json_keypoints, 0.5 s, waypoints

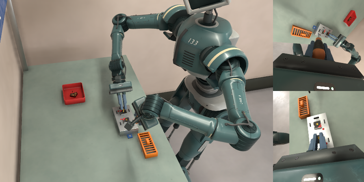R 403 -6 76, 4 70 -71, 100 -6 0, 8. L 417 232 227, -3 -57 -82, 21 -81 55, 29. Base. Camera 726 953 1000, -29 -72 -63, -94 34 4
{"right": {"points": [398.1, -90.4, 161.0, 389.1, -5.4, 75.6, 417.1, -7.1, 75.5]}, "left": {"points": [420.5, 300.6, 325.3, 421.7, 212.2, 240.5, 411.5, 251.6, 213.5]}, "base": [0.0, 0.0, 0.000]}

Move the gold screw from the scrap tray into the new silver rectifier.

{"right": {"points": [398.0, -90.4, 155.5, 390.1, -5.4, 70.2, 416.2, -7.0, 70.1]}, "left": {"points": [420.3, 300.5, 325.7, 418.6, 223.8, 232.8, 414.5, 240.0, 221.7]}, "base": [-0.1, 0.2, 0.000]}
